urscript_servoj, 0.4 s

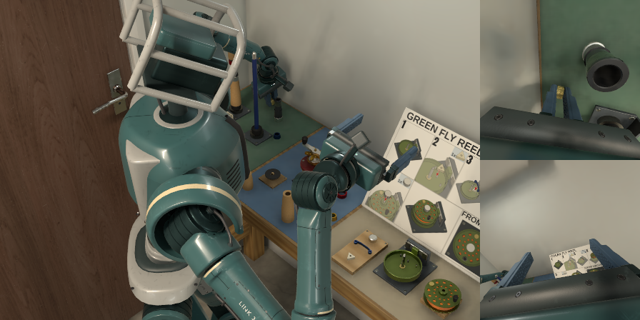R joints 51 48 -3 137 -106 67 31, 410 -155 555, 72 69 -7, 68 -72 -14, 110. L joints 30 88 -73 65 -87 39 -77, 285 724 22, 9 26 -96, -85 -48 -21, 14. Torso joints 461. Base. Camera 118 -1100 1336, 2 76 -65, 100 -7 -4
servoj([0.8892, 0.8443, -0.0496, 2.3963, -1.8428, 1.1746, 0.5473]) # right
rq_move(0) # right
servoj([0.5199, 1.5302, -1.2813, 1.1420, -1.5187, 0.6800, -1.3451]) # left
rq_move(224) # left
set_torso([0.461])
set_base([0.000, 0.000, 0.0000])

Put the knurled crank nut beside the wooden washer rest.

servoj([0.8877, 0.8449, -0.0477, 2.3967, -1.8417, 1.1742, 0.5468]) # right
servoj([0.5259, 1.5559, -1.2738, 1.1700, -1.5233, 0.6945, -1.3381]) # left
rq_move(255) # left
set_base([0.000, 0.000, -0.0002])
